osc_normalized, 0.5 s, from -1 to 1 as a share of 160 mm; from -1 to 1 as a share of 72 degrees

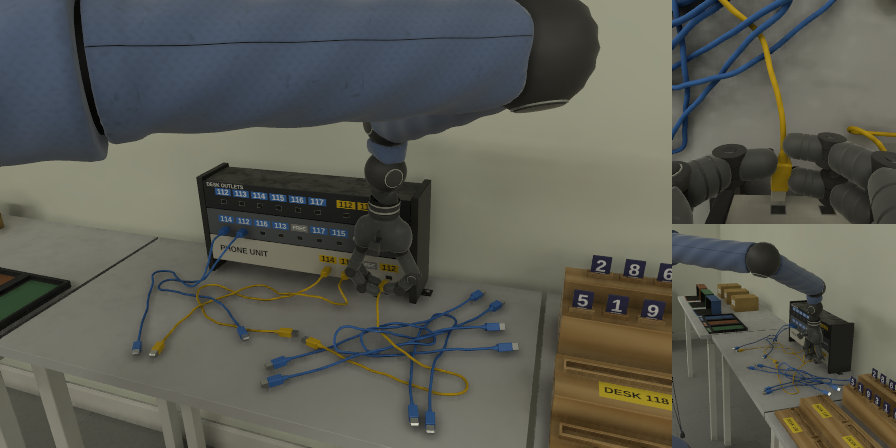R 769 -452 50, 8 6 -100, 6 100 6, 5, tips 0 -17 158, 15 8 160, -15 14 161. Base. Camera -197 -680 624, 87 29 -39, 30 -95 -4

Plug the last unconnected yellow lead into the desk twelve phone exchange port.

[0.069, -0.004, -0.013, 0.022, -0.002, 0.028, 1.00, 0.000, 0.000, 0.000, 0.000, 0.000, 0.000, 0.000, 0.000, 0.000, 0.000, 0.000, 0.000]
